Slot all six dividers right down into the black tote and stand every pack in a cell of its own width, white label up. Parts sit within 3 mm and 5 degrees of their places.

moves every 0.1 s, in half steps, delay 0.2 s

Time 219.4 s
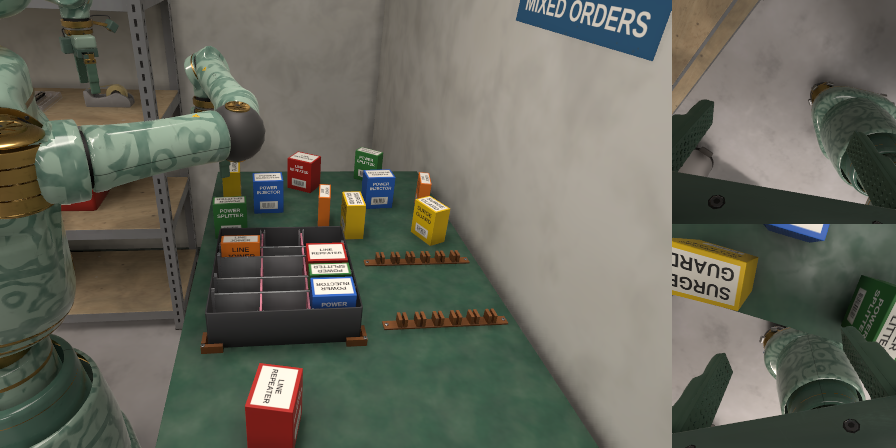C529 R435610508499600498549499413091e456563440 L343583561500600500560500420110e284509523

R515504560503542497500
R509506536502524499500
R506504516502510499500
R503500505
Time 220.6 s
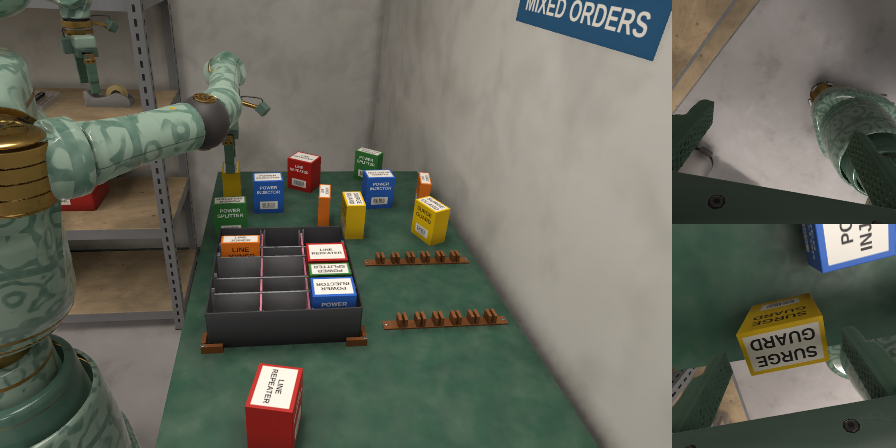C529 R438618522500600499516499401091e442566451 L343583561500600499560500420110e284509523

hold
R499502498
hold
hold
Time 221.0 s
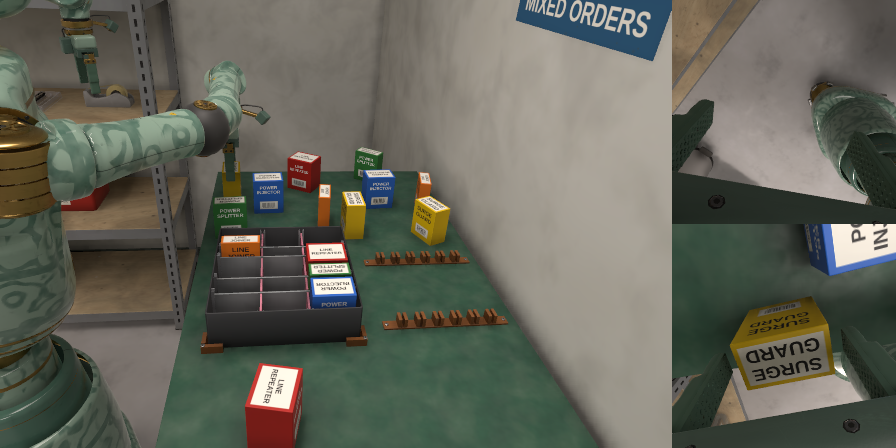C529 R438621522500600499516499401091e442568451 L343583561500600500560500420110e284509523

R500498500500500500474
hold
hold
hold
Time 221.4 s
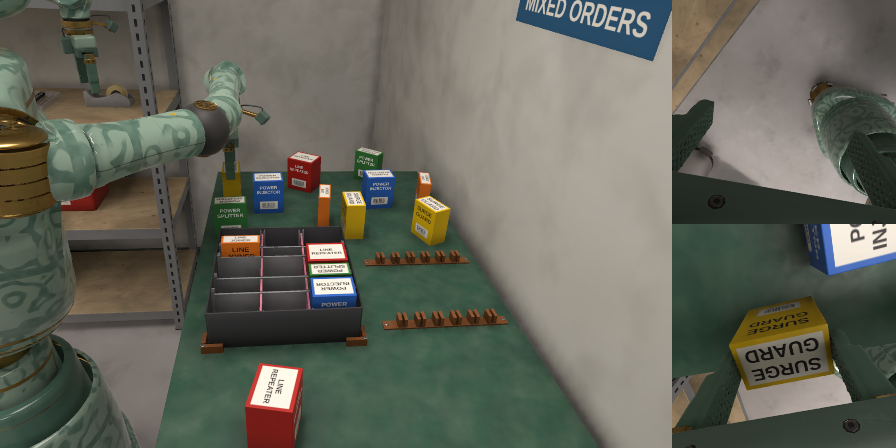C529 R438621522500600499516499401069e442567451 L343583561500600500560500420110e284509523

R500496500
R500480500500500500495
R499458498
R500426492500498500500
R503400482500490500500
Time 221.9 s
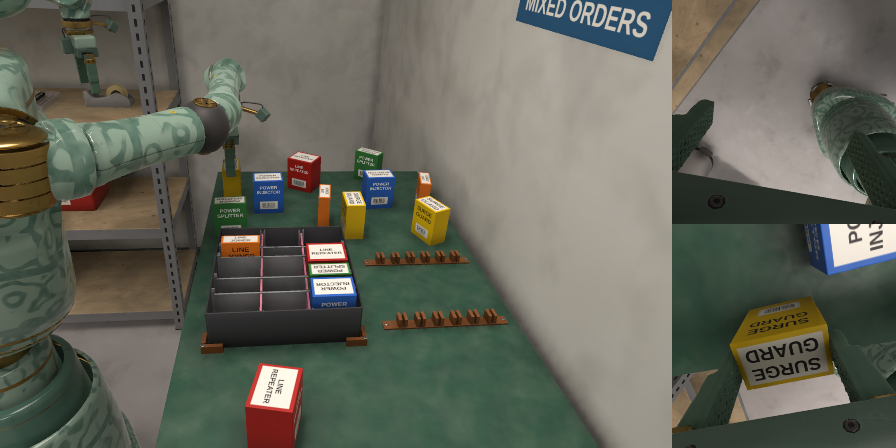C529 R438616523500600499516499401069e442565451 L343583561500600499560500420110e284509523

R511406451500472500500
R521428417500452500500
R530456392499438502500e591482411
R530482382498432501500
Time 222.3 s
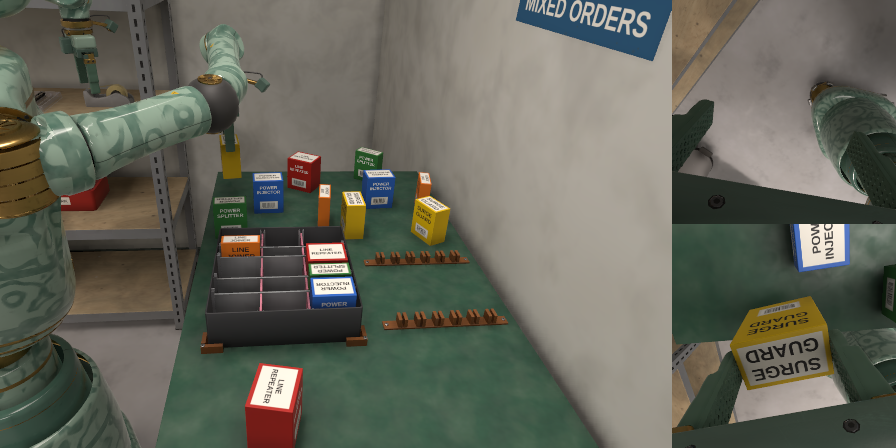C529 R440598513501600500536500407069e453554442 L342583561500600499560499420110e284509523

R530496377498430501500
R530498377498430501500
R530500377498430501500
R530502376498430499500
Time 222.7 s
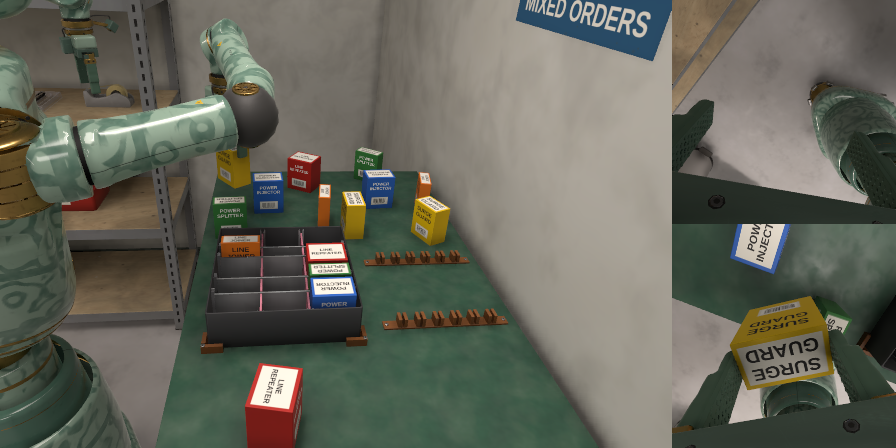C529 R447595488500600500577500436069e469553420 L342583561500600499560499420110e284509523

R531502378498430499500
R530500382498432501500
R524500397498438501500
R519500414498450499500
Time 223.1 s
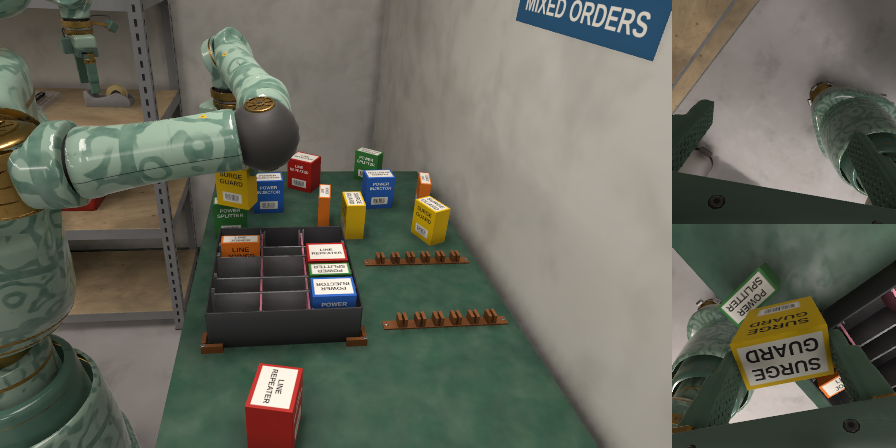C529 R454595462500600500598500482069e476550394 L343583561500600499560499420110e284509523

R515500440498464499500
R510500463499478502500
R505502483499490502500
R502506494
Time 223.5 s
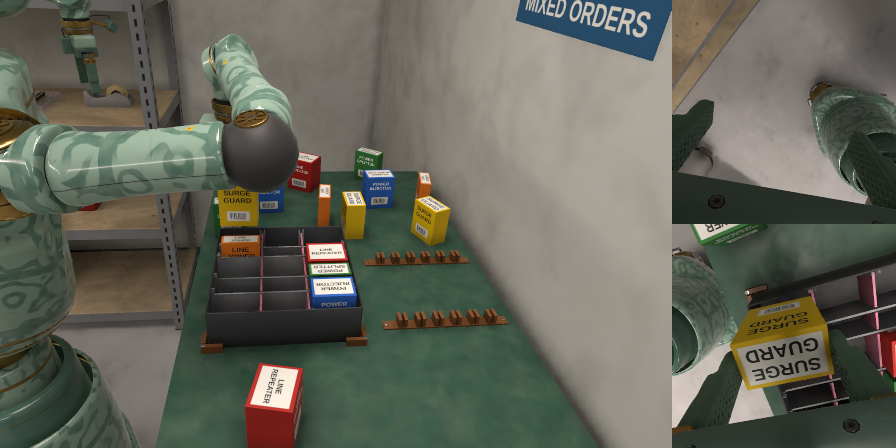C529 R457595448499600500599501510069e476549379 L342583561500600499560499420110e284509523

hold
hold
hold
R500506500501500498500
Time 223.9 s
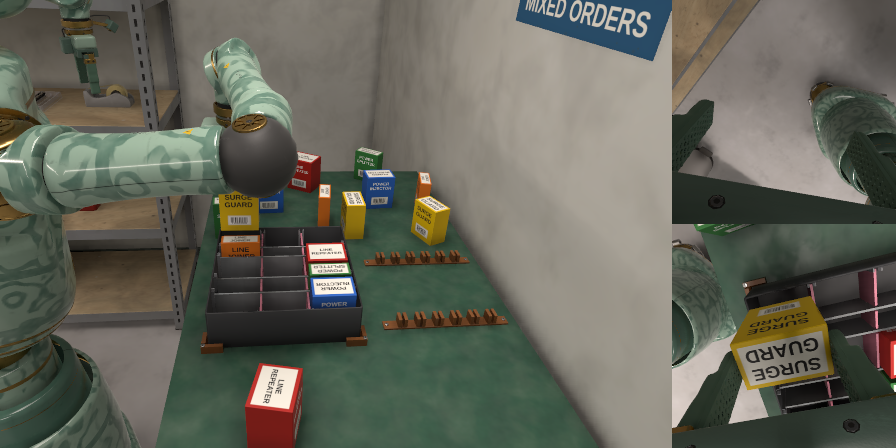C529 R457596448499600500599501511069e476550379 L343583561500600500560500420110e284509523

R501514502
R501520502
R500524500
R499526498
R499526498
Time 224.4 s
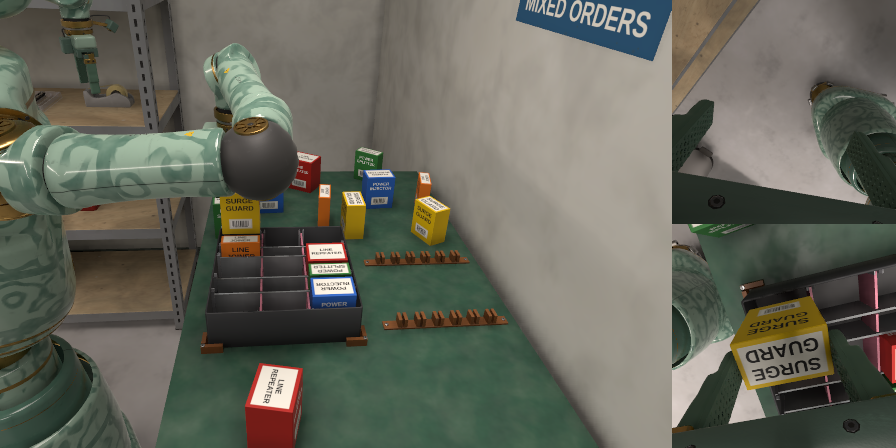C529 R457600448500600500599500511069e477552379 L343583561500600500560500420110e284509523

R498526499
R500526500
R500532500
R500542500
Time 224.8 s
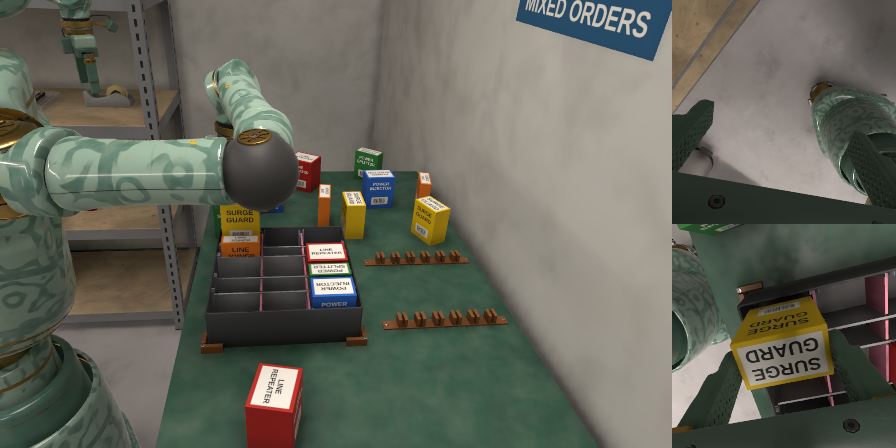C529 R457606448500600500599500511069e477555379 L343583561500600500560500420110e284509523

R499548498
R499546498
R498534499
R500520500
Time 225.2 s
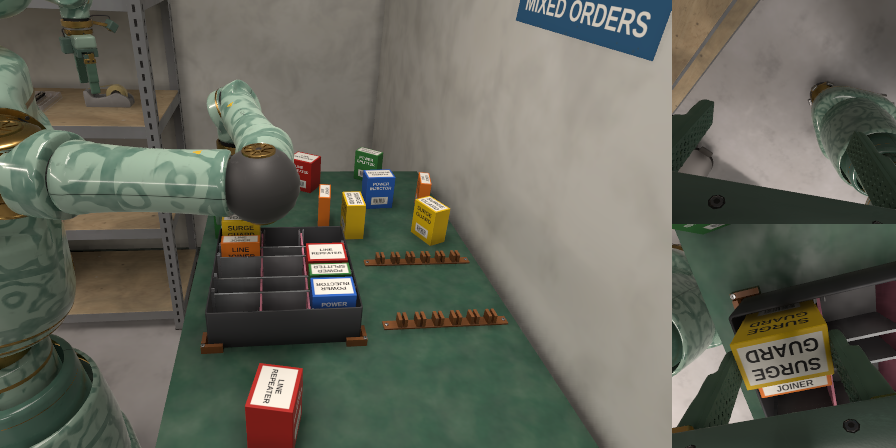C529 R457615448500600499599500511069e477561378 L343583561500600500560500420110e284509523

R500508500
hold
hold
R500500500500500500517
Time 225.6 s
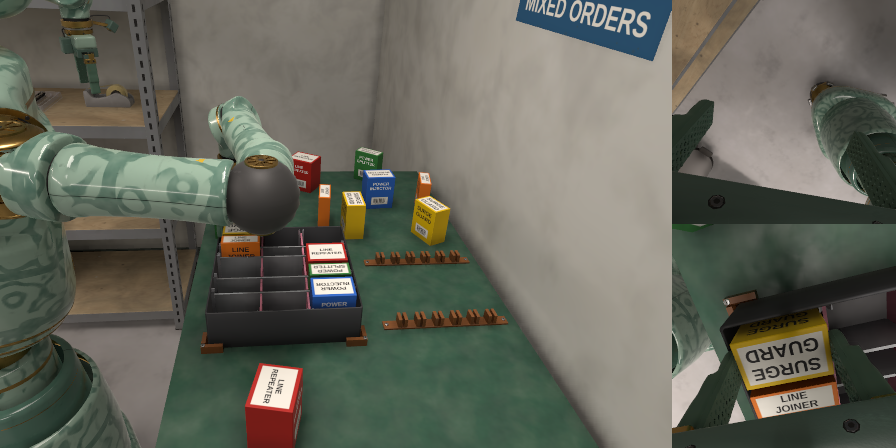C529 R457619448500600500599500511069e477562378 L343583561500600500560500420110e284509523

hold
hold
hold
R499490498
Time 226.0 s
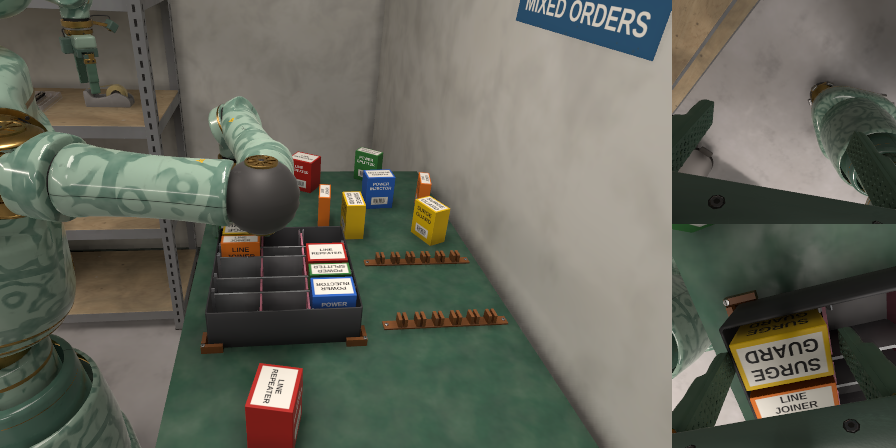C529 R457620448500600500599500511086e477562378 L343583561500600500560500420110e284509523

R499472498
R493458519500498500500
R480450550500496500503e502482561
R469458581498494499504
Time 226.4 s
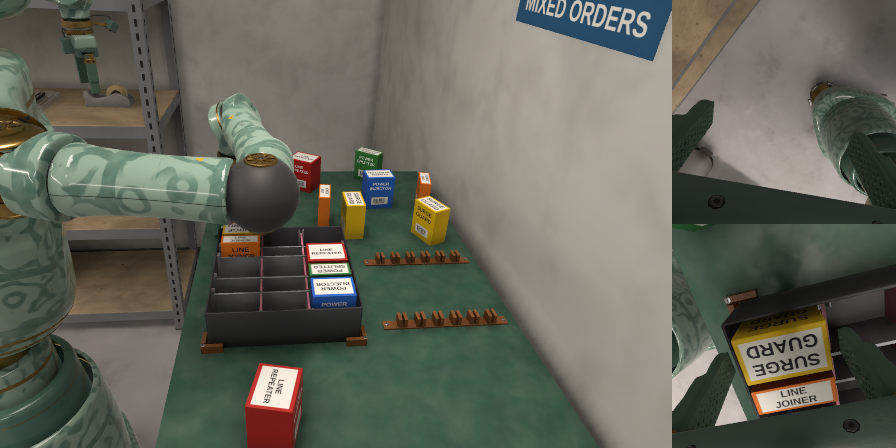C529 R457616448500600500599500511086e477560380 L343583561500600500560500420110e284509523

R460480599498494499500
R461496597500494500500
R466504584502494501500
R475508562
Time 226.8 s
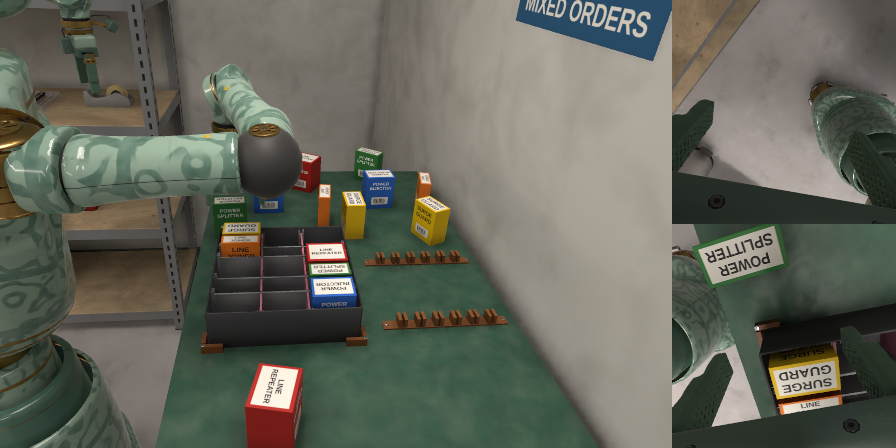C529 R450609466500600498599500516090e476557402 L342583561500600500560500420110e284509523

R486512538
R493510519502498501503
R496504505502498501503
R500500500
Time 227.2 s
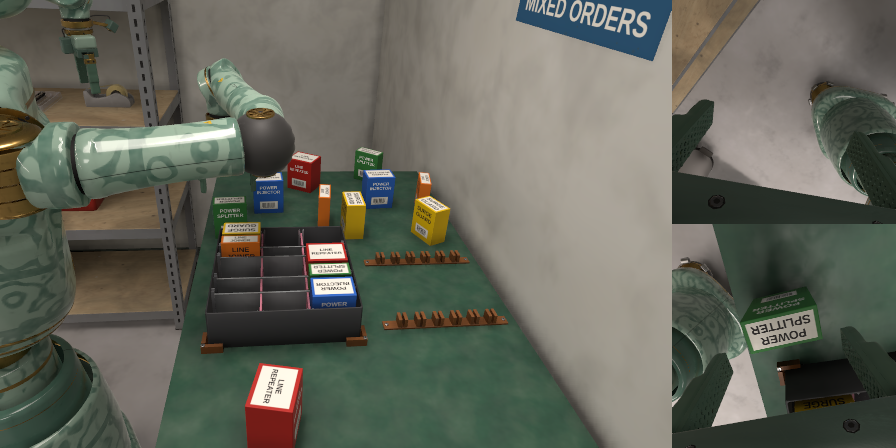C529 R446611478500600499598501518092e473558412 L342583561500600500560500420110e284509523

hold
hold
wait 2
R500510500
R500522500
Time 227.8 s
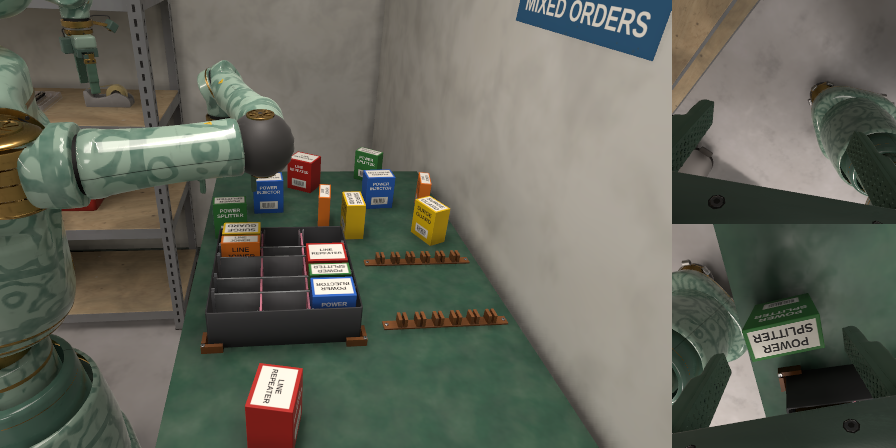C529 R446611478499600499598501519093e473558411 L343583561500600500560500420110e284509523

R501532498
R501536498
R499530498
R498518499
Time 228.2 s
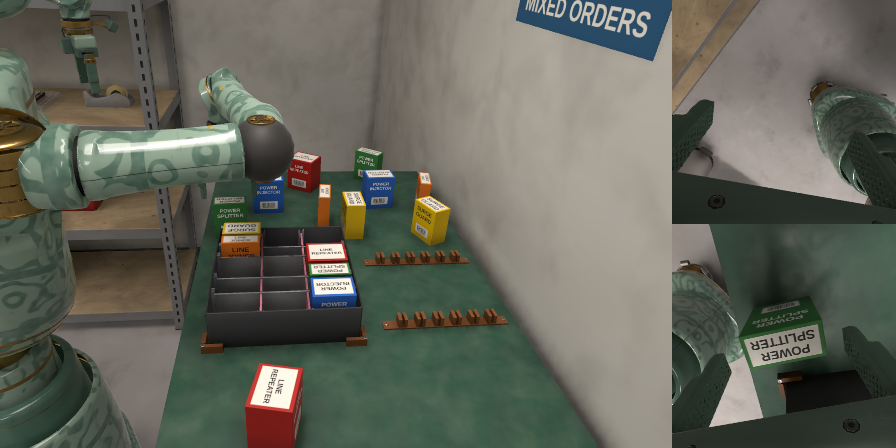C529 R446617478499600499598501519093e473562411 L343583561500600500560500420110e284509523

R498508499
hold
R500500500
hold
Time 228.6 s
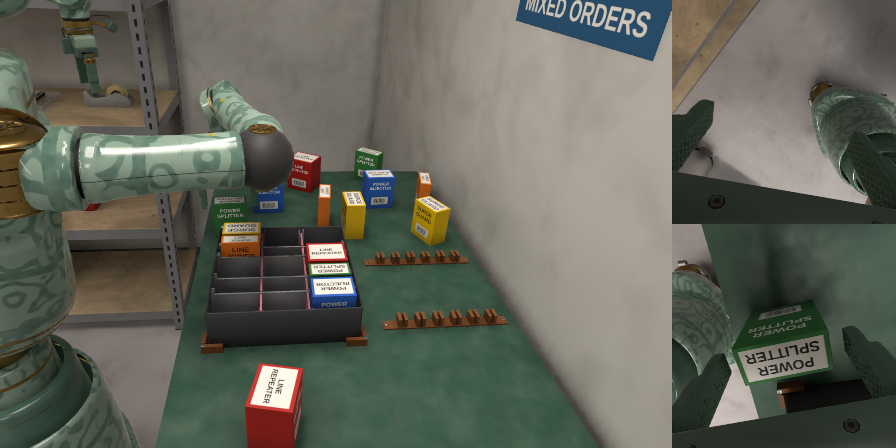C529 R446621478499600499598501519093e473564411 L343583561500600500560500420110e284509523

R500500500501500498472
hold
hold
hold
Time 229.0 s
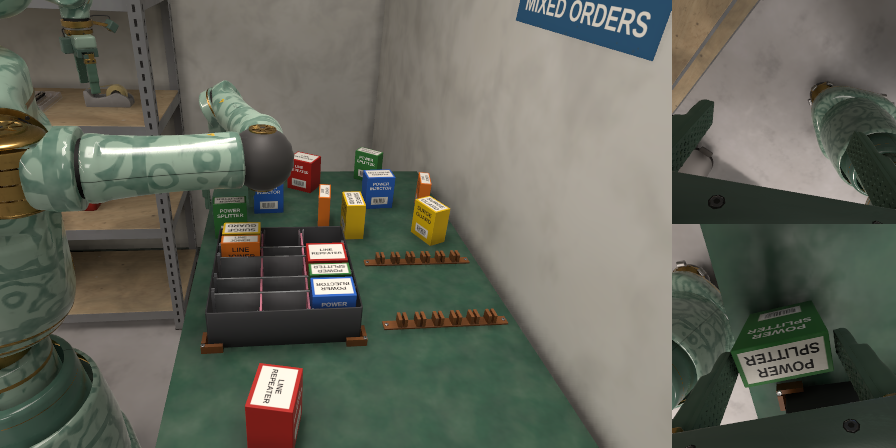C529 R446621478500600500598500519069e473564411 L342583561500600500560500420110e284509523

R499494498
R499476498500500500495
R501452496
R504418487
R506394471500502500500
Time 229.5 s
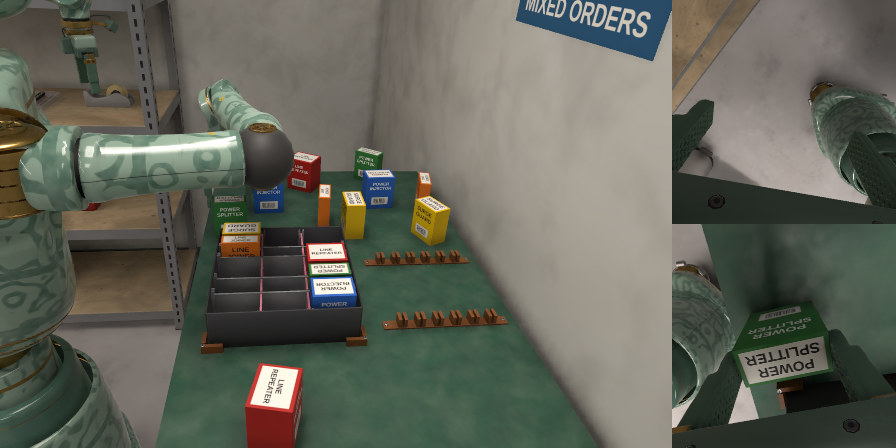C529 R446617478500600500598500519069e473561411 L343583561500600500560500420110e284509523

R513394439
R519412410498502501500e515458415
R527442387498504501500
R530472376
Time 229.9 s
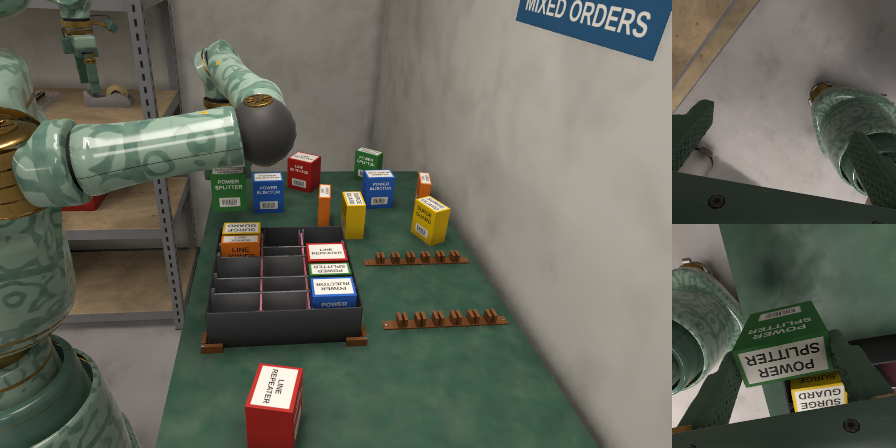C529 R448597469500600500598500518069e475549399 L342583561500600499560499420110e284509523

R529488371498504499500
R530496369498504499500
R530504367498504501500
R529512371498504501500
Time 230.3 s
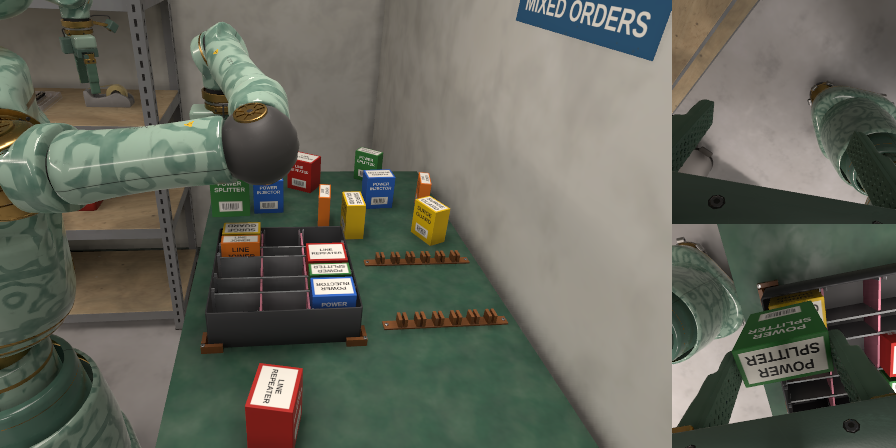C529 R454591443500600500599500515069e475548371 L343583561500600499560499420110e284509523

R527524387498504499500
R521534408498504499500
R513536444
R507530475
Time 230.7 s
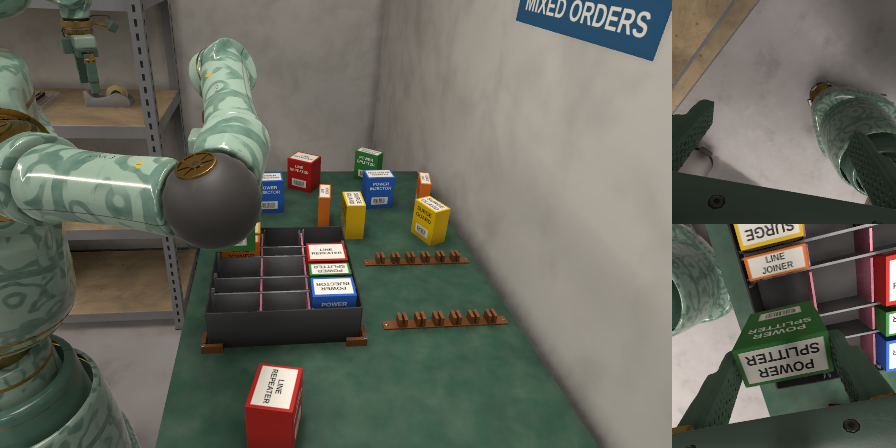C529 R460594418500600500599500512069e466553345 L343583561500600499560499420110e284509523

R502520492
R499512498
hold
hold
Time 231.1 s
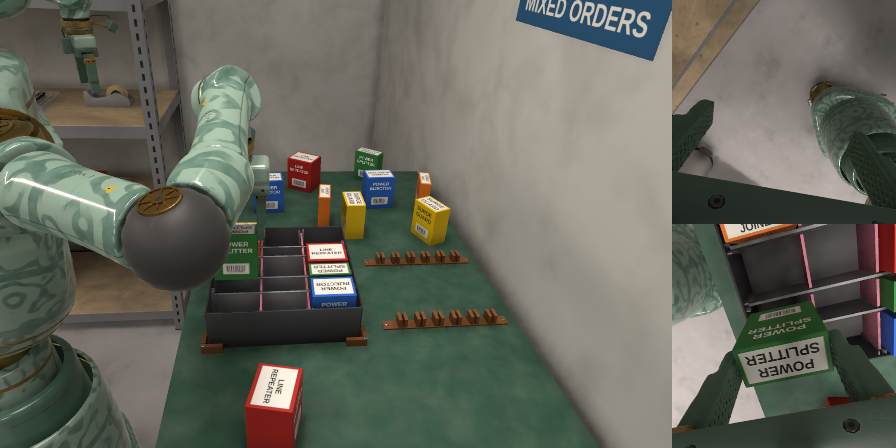C529 R461600412500600499599500512069e464556341 L343583561500600499560500420110e284509523

hold
R500506500
R500514500
R500520500
R498522499
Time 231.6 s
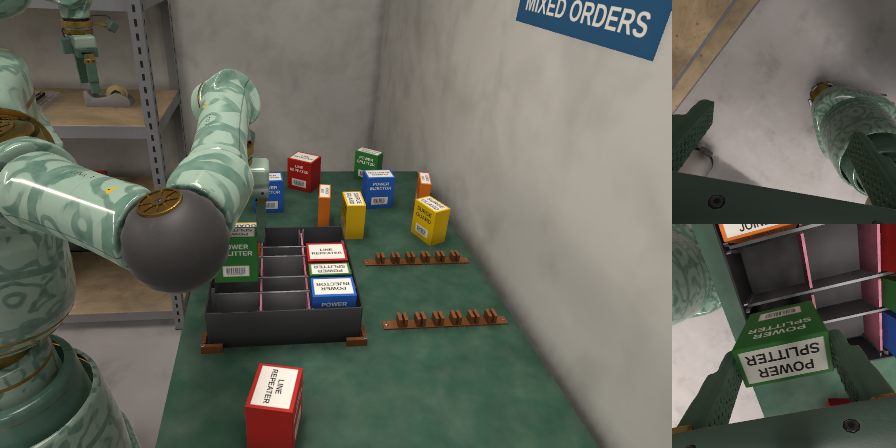C529 R461601412500600499599500512069e464556341 L342583561500600500560500420110e284509523

R498522499
R498524499
R500534500
R501544498
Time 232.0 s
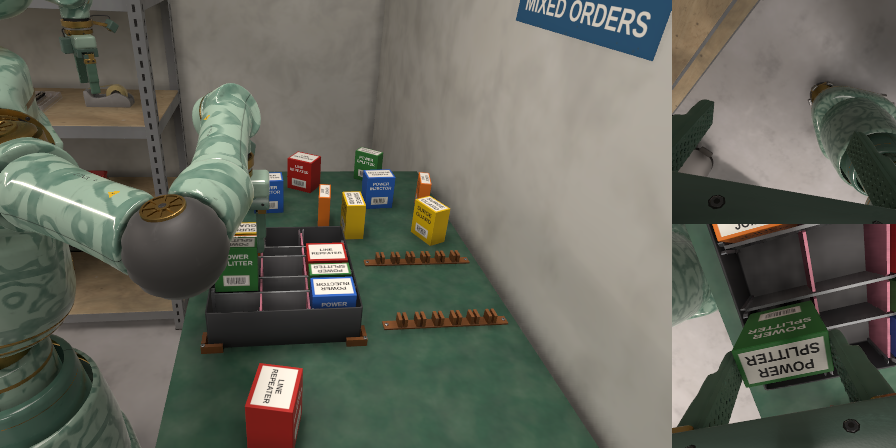C529 R461606412500600499599500512069e463558341 L343583561500600500560500420110e284509523

R501544498
R500540500502500499500
R498530499
R498518499
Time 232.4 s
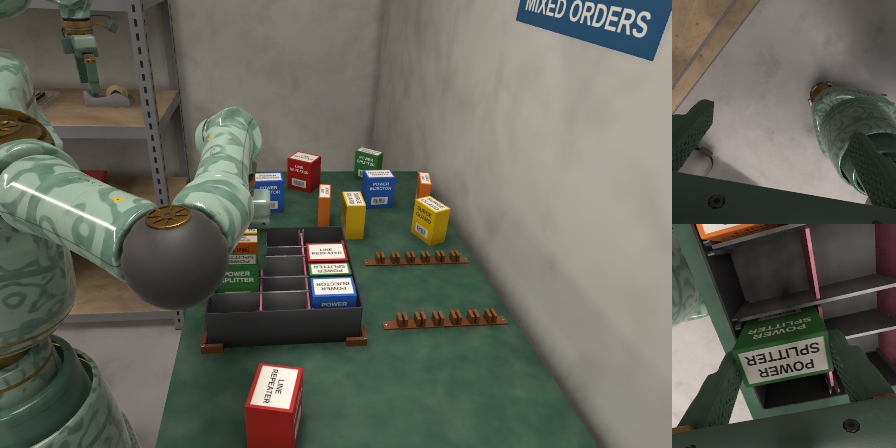C529 R461616412500600499599500512069e463561340 L343583561500600500560500420110e284509523

R498508499
hold
hold
R500498500500500500517
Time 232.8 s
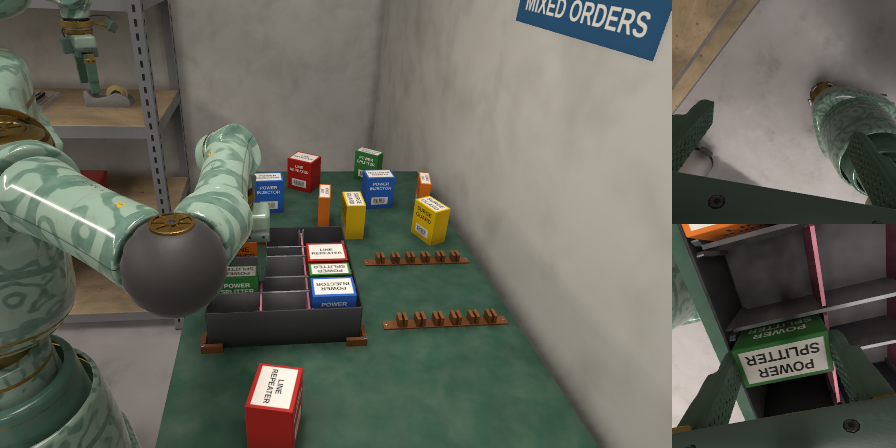C529 R461619412500600500599500512069e463562340 L343583561500600500560500420110e284509523

hold
hold
hold
R500496500
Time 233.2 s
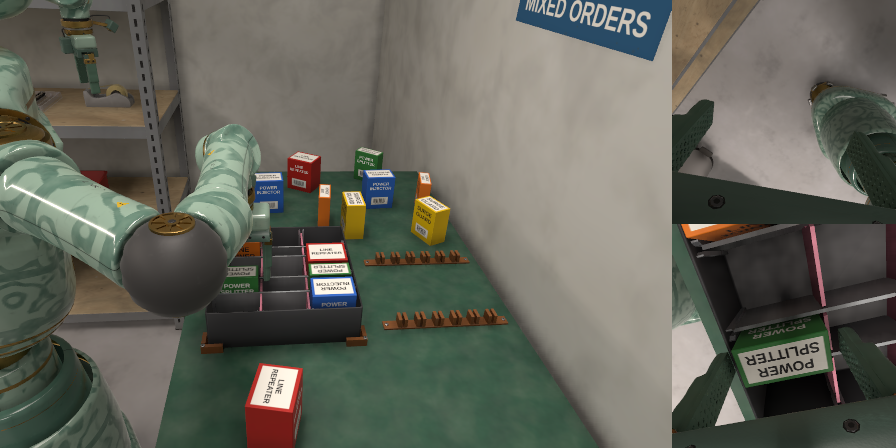C529 R461619412500600500599500512086e463562340 L343583561500600500560500420110e284509523

R500478500
R500460508
R499454548
R501458594500498500503e555476600
R500472622
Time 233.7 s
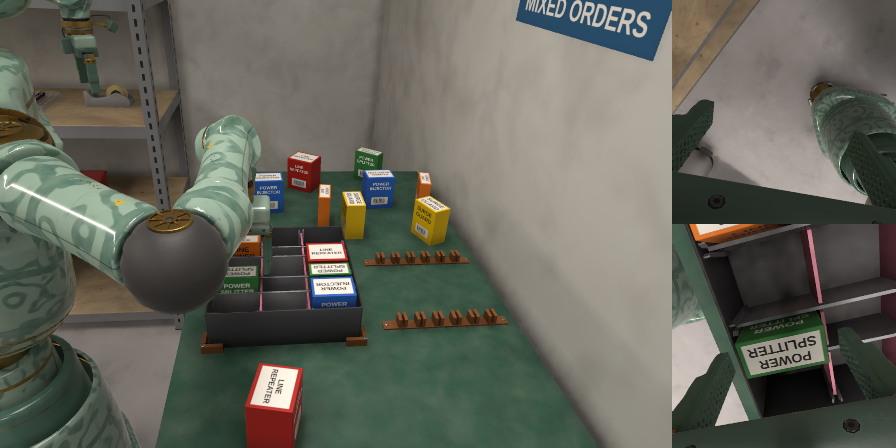C529 R461614414500600500599500511086e466560344 L342583561500600500560500420110e284509523

R499486631500498500500
R499496632500498500500
R499500632
R501500633502498501500
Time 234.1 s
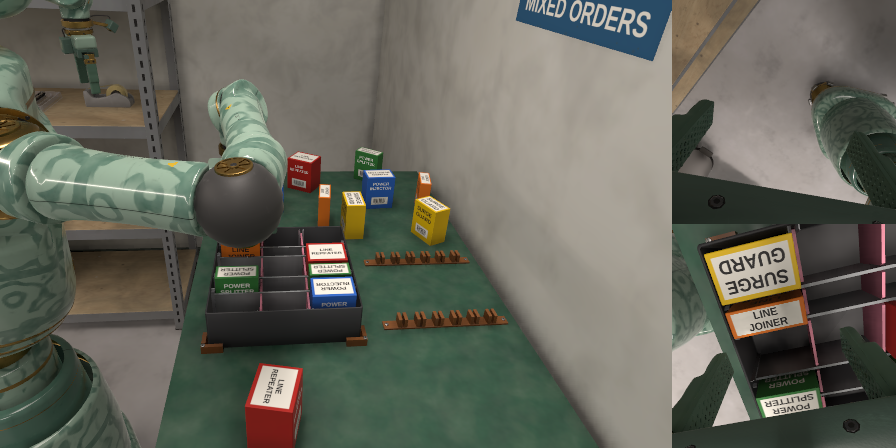C529 R462609440500600499599500513089e476556374 L343583561500600500560500420110e284509523

R501500633
R501500633502498499500
R500500635501496498503
R502502635
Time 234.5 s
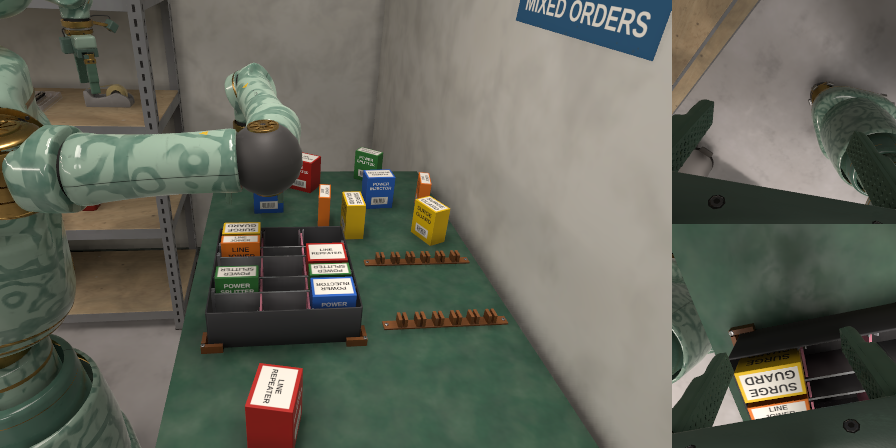C529 R462609469499600499599501514089e476555402 L343583561500600500560500420110e284509523

R502504629502498499500
R503506617
R502508600502498499500
R502510569
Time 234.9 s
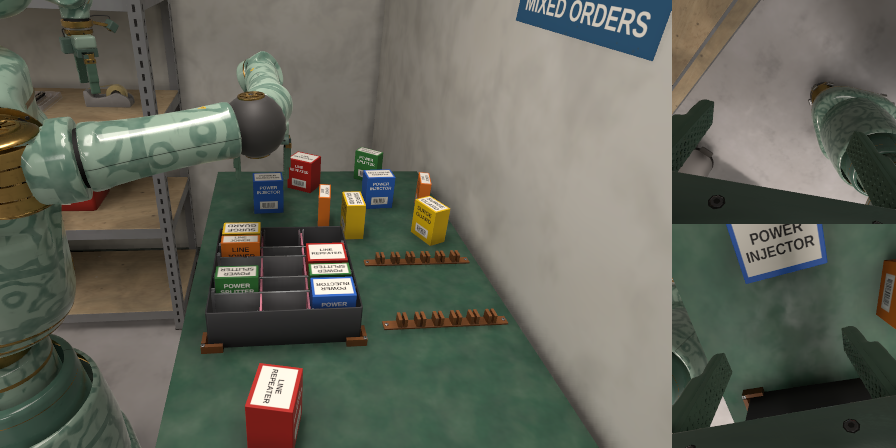C529 R462609497500600498599501516092e465554428 L343583561500600500560500420110e284509523

R501512540
R504508516
hold
hold
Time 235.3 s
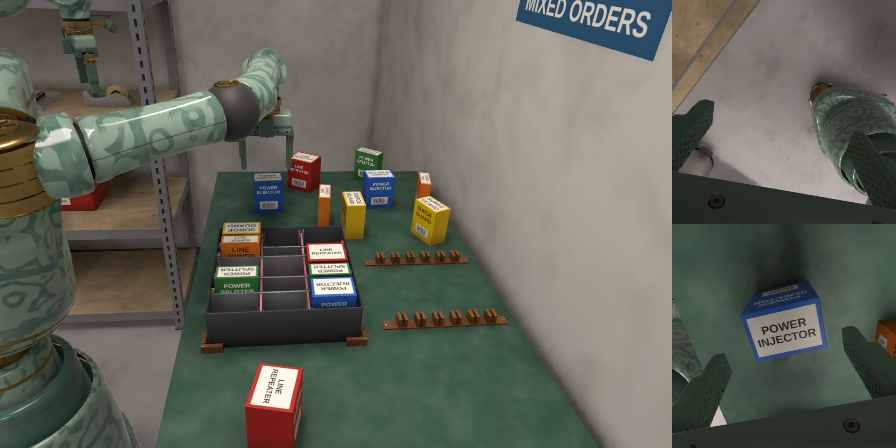C529 R462611510500600498599501517092e457556439 L342583561500600500560500420110e284509523

hold
R500510500
R500520500
R501532498
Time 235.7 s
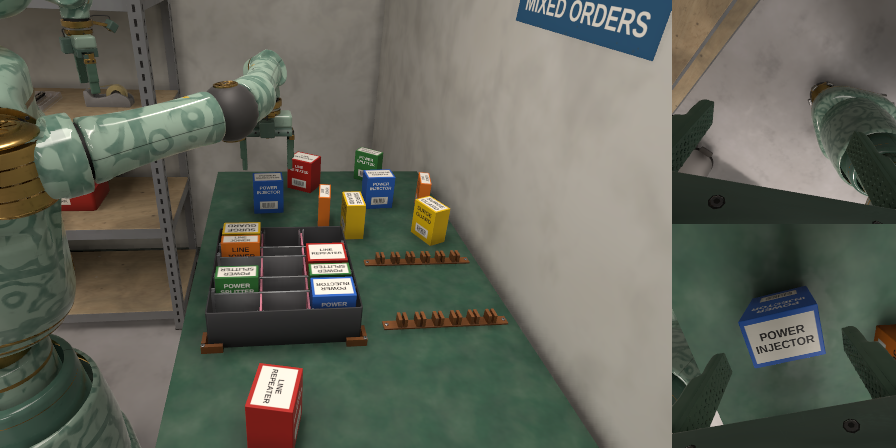C529 R462612510500600499599500517092e457556438 L342583561500600500560500420110e284509523

R501538498
R501532498502500501500
R500520500
hold
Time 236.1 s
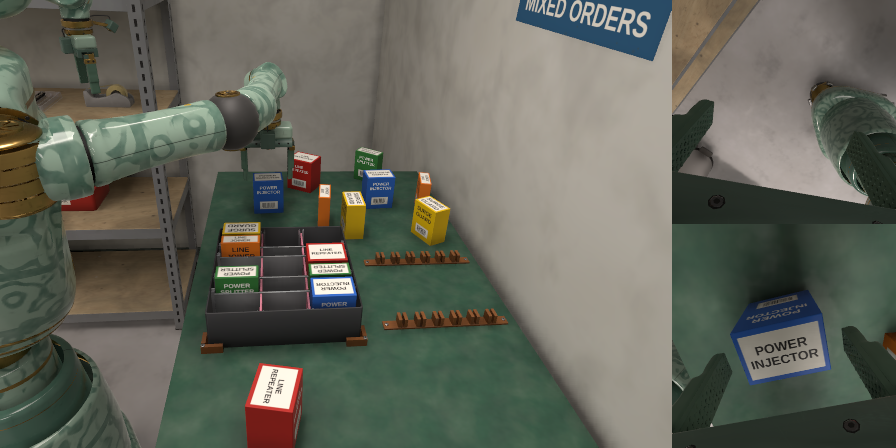C529 R462620510500600499599500517092e457560438 L343583561500600499560500420110e284509523

hold
hold
R498500499500500500473
hold
hold
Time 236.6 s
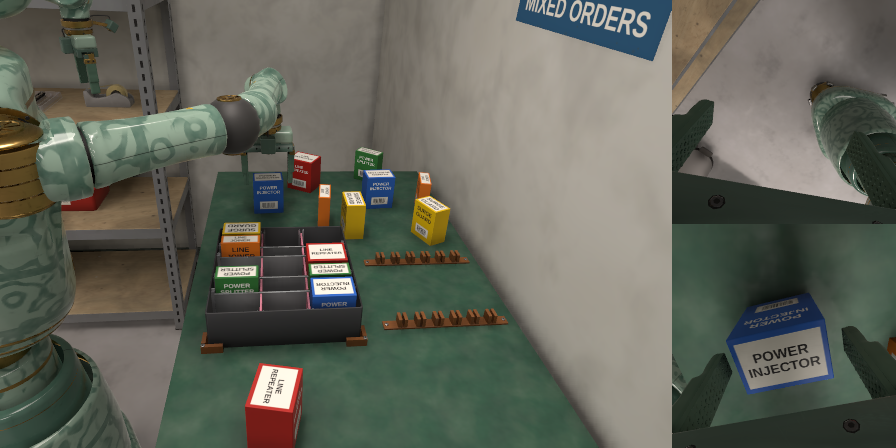C529 R462621510500600500599500517092e457561438 L343583561500600500560500420110e284509523

hold
R501488498
R501468498500500500495
R500438492
